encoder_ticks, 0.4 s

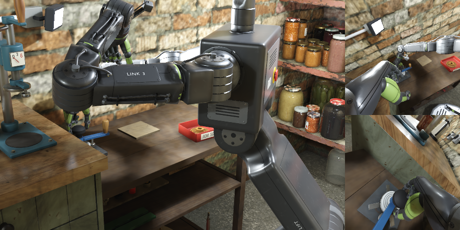R joints 66 13 -60 40 87 -63 -57, 630 -81 106, 0 0 -100, 34 94 0, 38, tips 15 10 124, 15 83 126, 7 44 74, -10 40 66, -22 40 59. L joints 92 44 -63 127 87 -76 61, 367 35 404, -15 -28 -95, -86 52 -1, 25, tips 15 -19 124, 15 -75 125, 6 -44 74, -10 -40 66, -21 -39 60. Torso joints 405. Base. Camera -222 1167 750, 33 -87 -37, -93 -36 1
2796,2201,1362,2507,3042,1327,1402,38,15,10,124,15,83,126,7,44,74,-10,40,66,-22,40,59,3093,2543,1334,3495,3035,1182,2744,25,15,-19,124,15,-75,125,6,-44,74,-10,-40,66,-21,-39,60,405,0,0,2048

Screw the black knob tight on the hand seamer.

2811,2176,1371,2448,3061,1296,1324,38,15,10,124,15,84,125,7,44,73,-10,40,65,-21,39,60,3093,2544,1334,3496,3035,1182,2745,26,15,-19,124,15,-74,125,6,-44,74,-10,-40,66,-21,-39,60,405,0,0,2048
